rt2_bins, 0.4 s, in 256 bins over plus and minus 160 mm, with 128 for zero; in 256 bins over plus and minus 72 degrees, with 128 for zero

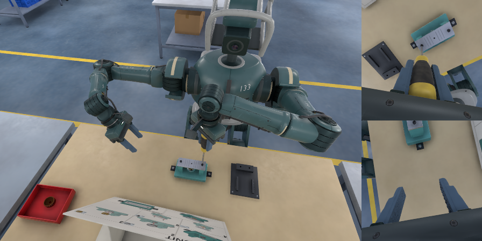R 322 -320 144, 0 50 -86, 100 0 1, 60. L 329 -57 209, -1 1 -100, -69 -73 0, 29. Base. Camera 758 -59 790, -66 -13 -74, -18 98 -1

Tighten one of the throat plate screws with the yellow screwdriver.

0 128 128 128 128 128 128 117 128 129 131 128 128 147 255 128 128 128
